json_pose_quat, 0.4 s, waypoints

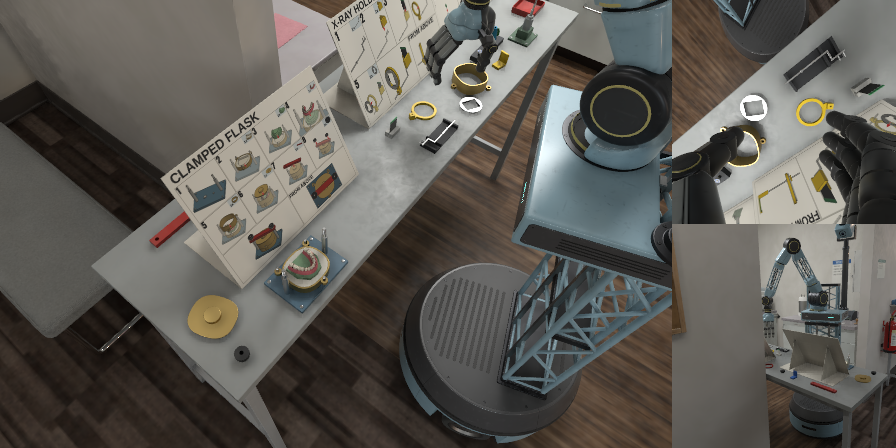R 376 -330 144, 1 2 -100, 84 53 2, 107, tips 0 -66 176, 30 64 178, 0 64 178, -30 64 179. Base. Camera 303 749 924, 20 -53 -83, -93 -36 0
{"arm": {"position": [0.376, -0.330, 0.144], "rotation": [0.001, 0.482, 0.876, 0.012], "gripper": 0.107, "thumb": [0.000, -0.066, 0.176], "index": [0.030, 0.064, 0.178], "middle": [0.000, 0.064, 0.178], "ring": [-0.030, 0.064, 0.179]}, "base": [0.000, 0.000, 0.000]}

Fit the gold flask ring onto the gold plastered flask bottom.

{"arm": {"position": [0.348, -0.437, 0.125], "rotation": [0.002, 0.420, 0.908, 0.007], "gripper": 0.108, "thumb": [0.000, -0.067, 0.176]}}
